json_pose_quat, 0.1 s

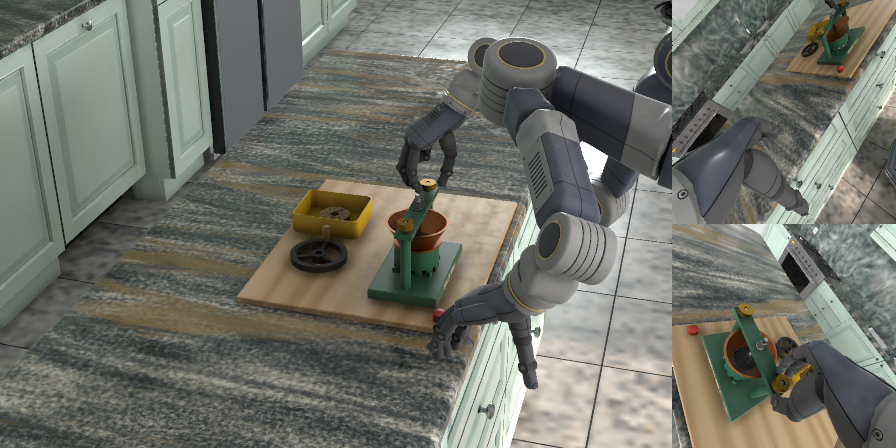R 482 -297 1040, -1 0 -100, 91 42 -1, 30, tips 15 25 124, 24 70 126, 7 70 125, -10 41 64, -21 39 57. L 369 290 1084, 0 0 -100, -82 57 0, 96, tips 15 12 123, 21 -105 124, 4 -106 125, -13 -107 122, -28 -104 102. Base. Camera 384 1392 1865, 14 -87 -47, -99 -14 -3
{"right": {"position": [0.482, -0.297, 1.040], "rotation": [0.004, -0.540, -0.842, 0.004], "gripper": 0.030, "thumb": [0.015, 0.025, 0.124], "index": [0.024, 0.070, 0.126], "middle": [0.007, 0.070, 0.125], "ring": [-0.010, 0.041, 0.064], "little": [-0.021, 0.039, 0.057]}, "left": {"position": [0.369, 0.290, 1.084], "rotation": [0.000, -0.462, 0.887, 0.002], "gripper": 0.096, "thumb": [0.015, 0.012, 0.123], "index": [0.021, -0.105, 0.124], "middle": [0.004, -0.106, 0.125], "ring": [-0.013, -0.107, 0.122], "little": [-0.028, -0.104, 0.102]}, "base": [0.000, 0.000, 0.000]}

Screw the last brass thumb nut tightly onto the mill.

{"right": {"position": [0.483, -0.299, 1.040], "rotation": [0.002, -0.379, -0.925, 0.001], "gripper": 0.021, "thumb": [0.015, 0.029, 0.125], "index": [0.024, 0.064, 0.126], "middle": [0.007, 0.065, 0.125], "ring": [-0.010, 0.040, 0.066], "little": [-0.021, 0.039, 0.059]}, "left": {"rotation": [0.001, -0.462, 0.887, 0.002], "index": [0.021, -0.106, 0.124]}}
